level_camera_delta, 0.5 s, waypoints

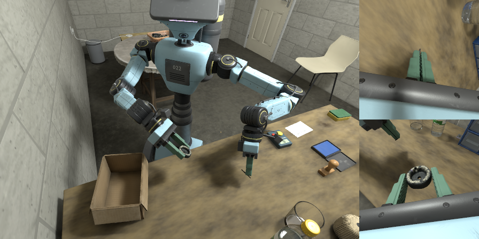R 32 506 409, 76 49 -43, -35 -25 -90, 45. L 277 578 378, 1 86 -51, -42 -46 -78, 2. Camera 648, 2 66 75, 100 -4 0

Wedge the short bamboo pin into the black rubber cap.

R500500500500500500497 L477469503514444556498
